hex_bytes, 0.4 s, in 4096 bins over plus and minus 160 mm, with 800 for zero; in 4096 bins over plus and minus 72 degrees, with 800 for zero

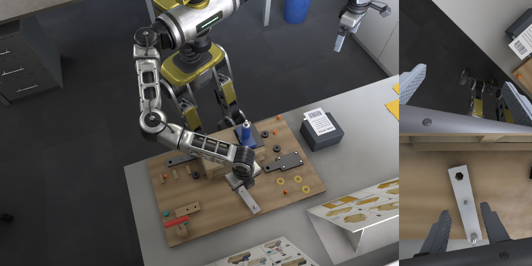R 48 1025 418, 0 100 1, 86 0 52, 43. L 448 799 875, 0 100 -1, -66 0 -75, 110. Base. Camera 1109, -9 84 53, 99 10 0

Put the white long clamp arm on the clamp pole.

7FC7FE9D680C7F080C9B9800800800800800800000800800800
